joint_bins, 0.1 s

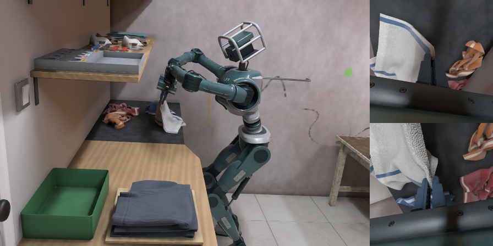R joints 118 40 -109 109 -85 77 -24, 481 -154 990, 29 0 -96, 96 1 29, 6. L joints 105 22 -92 99 89 -82 -14, 484 23 990, 29 -9 -95, 96 0 29, 4. Torso joints 328. Base. Camera 444 2022 1516, -5 -95 -31, -100 3 6

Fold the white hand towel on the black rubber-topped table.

121 124 126 119 125 124 124 9 123 125 126 119 126 131 122 0 128 128 128 128
